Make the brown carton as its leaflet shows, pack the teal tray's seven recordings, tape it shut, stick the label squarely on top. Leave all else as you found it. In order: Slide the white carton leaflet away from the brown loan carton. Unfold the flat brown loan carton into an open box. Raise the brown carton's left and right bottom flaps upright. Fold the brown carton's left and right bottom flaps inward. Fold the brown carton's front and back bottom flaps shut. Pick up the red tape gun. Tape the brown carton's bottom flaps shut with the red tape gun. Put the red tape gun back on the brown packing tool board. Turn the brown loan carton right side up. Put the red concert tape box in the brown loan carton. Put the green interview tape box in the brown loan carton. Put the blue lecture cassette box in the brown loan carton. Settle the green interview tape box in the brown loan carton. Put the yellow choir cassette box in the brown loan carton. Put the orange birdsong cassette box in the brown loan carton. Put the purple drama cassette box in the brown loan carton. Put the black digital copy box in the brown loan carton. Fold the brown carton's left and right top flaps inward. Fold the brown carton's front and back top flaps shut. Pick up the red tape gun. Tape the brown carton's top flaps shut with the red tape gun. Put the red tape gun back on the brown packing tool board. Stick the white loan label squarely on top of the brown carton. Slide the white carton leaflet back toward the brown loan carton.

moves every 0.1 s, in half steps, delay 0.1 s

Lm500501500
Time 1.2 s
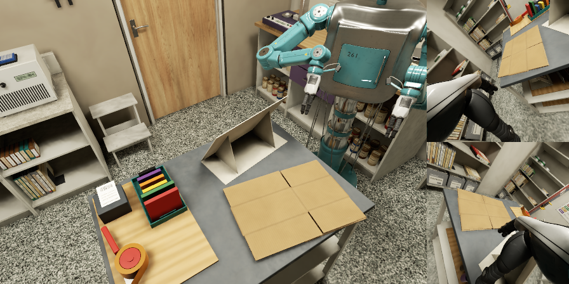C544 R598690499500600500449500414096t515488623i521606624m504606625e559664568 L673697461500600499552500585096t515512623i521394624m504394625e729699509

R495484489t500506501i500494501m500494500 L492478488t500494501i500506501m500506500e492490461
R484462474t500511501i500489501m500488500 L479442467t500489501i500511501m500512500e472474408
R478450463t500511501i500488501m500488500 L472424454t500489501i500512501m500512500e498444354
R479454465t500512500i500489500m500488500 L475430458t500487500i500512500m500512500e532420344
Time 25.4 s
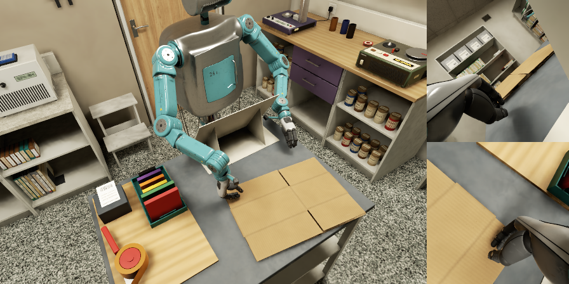C544 R511737415570567523436574479012t515535625i521558625m504566628e441679460 L580736483513583446482556581008t516465625i521441626m504441626e580690597

R500478508504492499500m500503500 L562430490511488480500t500515500i500485500m500485500
R507484515505484496500m500497499 L572430491512486478500t500517500i500483500m500483500
R506492521508476493500m501492498 L575430494514484477500t500516500i500484500m500484500
R503498522510474493500m501488497 L575430498518484476500
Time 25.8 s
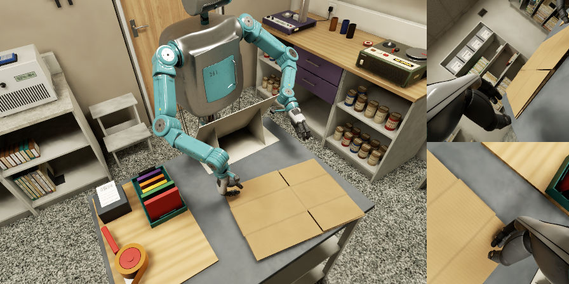C544 R511733418569566530439575476015t515535625i521558625m503571628e440679460 L593721482529584453483552583044t515482625i521423626m504423626e590679594

R491502517513476496500m501490497 L575430500522486477500
R477506513516478497500m500494498 L576432504525488478500
R465508500515484500500 L579434512530488481500e533428478
R458508486511494501500m500499500 L579440520538490482500
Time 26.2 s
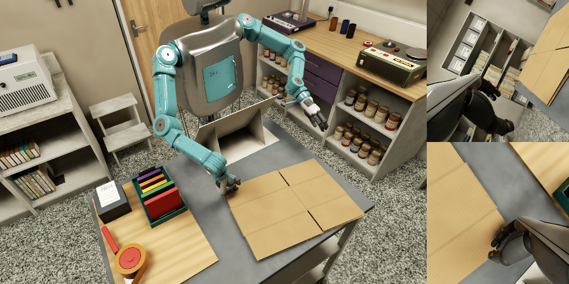C544 R508733422565559548446580474009t515535625i521558625m504559625e441678459 L610707483547583470482542589059t515490625i521416626m504415626e597667590

R460504470505504503500 L576452525546494486500
R468498462501512504500 L568470530552502491500
R475492458497516503500 L552496532552512499500
R478488454494518502500 L532520530550522506500
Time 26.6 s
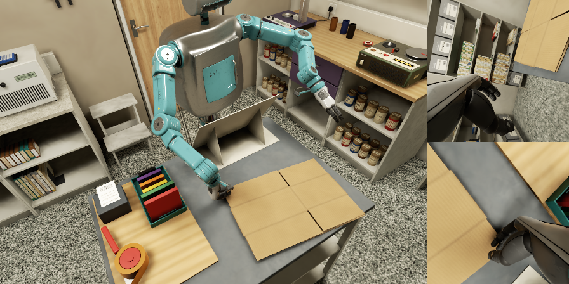C544 R501734416566559547443580479009t515535625i521558625m504559625e440675457 L625698489555583499484512598059t515490625i521416626m504415626e602652586

R480486454492518502500 L514544525545530511500
R484482453492518500500 L499560519538538516500
R485480457490518501500 L489572514529544519500
R485478457490518501500 L481578508520548519500
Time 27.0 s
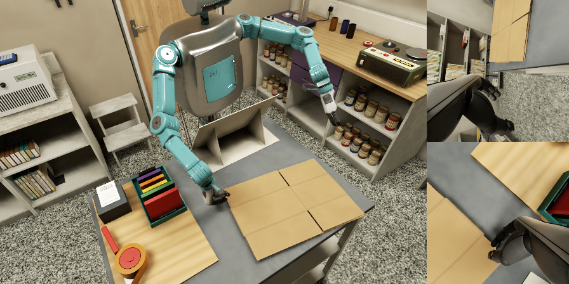C544 R497731406571562535441578482009t515535625i521558625m504559625e439673456 L628708495550586512507482598059t515490625i521416626m504415626e602648582

R485476457489518499500 L473578502514550519500
R483476457487518500500 L470576497508552519500
R486482469490514501500 L473558494503542516500
R495492485 L487530498500522508500
